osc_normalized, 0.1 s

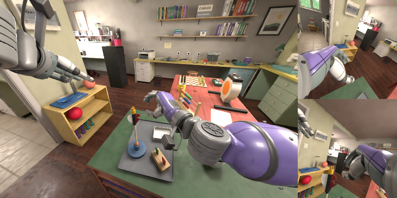R 492 54 1086, 48 65 -58, 71 10 70, 27, tips 16 26 123, 24 68 125, 6 69 125, -10 40 65. L 473 270 1198, 68 -27 -68, -38 -93 -1, 53, tips 15 -13 124, 24 -81 126, 6 -81 125, -10 -40 66. Base. Camera 183 11 1311, 84 11 -53, 13 -99 0

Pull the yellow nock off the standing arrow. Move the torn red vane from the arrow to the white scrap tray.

[-0.007, 0.005, -0.014, 0.043, 0.105, -0.029, 0.38, -0.004, -0.039, 0.004, 0.000, 0.021, 0.000, 0.000, 0.019, 0.004, 0.000, -0.001, 0.008, 0.003, -0.071, -0.054, 0.054, 0.061, -0.081, -0.11, 0.000, 0.000, 0.000, 0.000, 0.000, 0.000, 0.000, 0.000, 0.000, 0.000, 0.000, 0.000, 0.000, 0.000, 0.000]
